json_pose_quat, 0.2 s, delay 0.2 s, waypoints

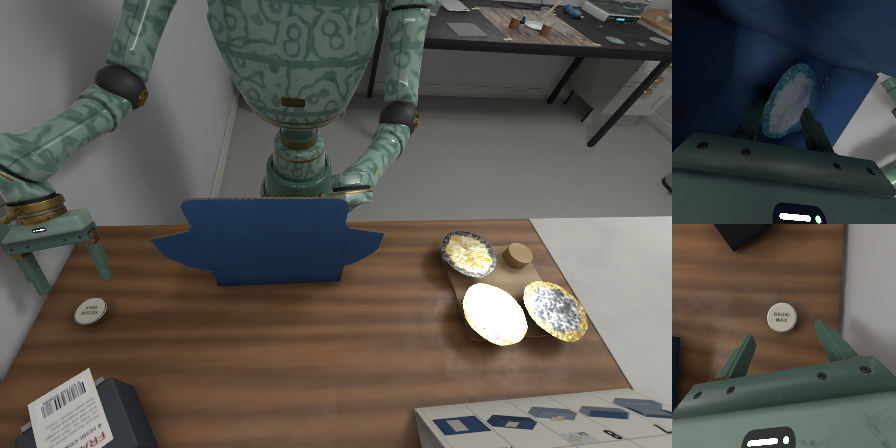R 602 -355 873, 49 17 -85, 33 -94 1, 84. L 481 5 835, 11 -62 -77, 12 -76 63, 50. Base. Camera 854 72 1395, -61 7 -79, 0 100 8
{"right": {"position": [0.602, -0.355, 0.873], "rotation": [0.042, -0.949, -0.163, -0.267], "gripper": 0.084}, "left": {"position": [0.481, 0.005, 0.835], "rotation": [0.335, 0.938, 0.077, 0.032], "gripper": 0.050}, "base": [0.000, 0.000, 0.000]}

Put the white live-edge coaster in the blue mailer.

{"right": {"position": [0.602, -0.354, 0.873]}, "left": {"position": [0.478, 0.024, 0.877], "rotation": [0.338, 0.937, 0.077, 0.033]}}
